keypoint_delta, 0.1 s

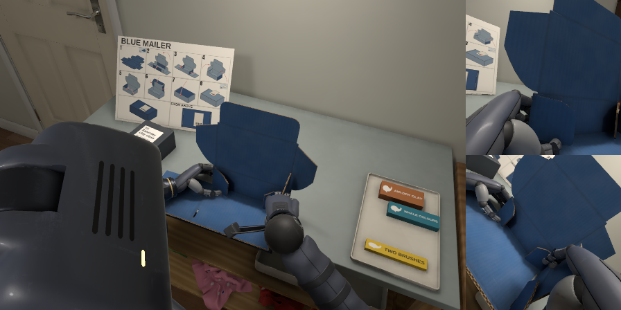R 114 715 499, 12 97 20, 3 -21 98, 89, tips 15 -5 124, 21 99 125, 4 99 125, -15 101 121, -28 98 105. L -30 783 684, 89 46 -7, -30 45 -84, 37, tips 23 -23 123, 20 -77 125, 4 -72 126, -12 -71 122, -25 -74 109. Base. Camera 1601, 1 69 72, 100 -1 0

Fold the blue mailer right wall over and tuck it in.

R500502500498498500493505492t501500500m499497501r511493501l500500500 L506511497496503494500501501t492505501i501502500r500503500l497503500 B500500500
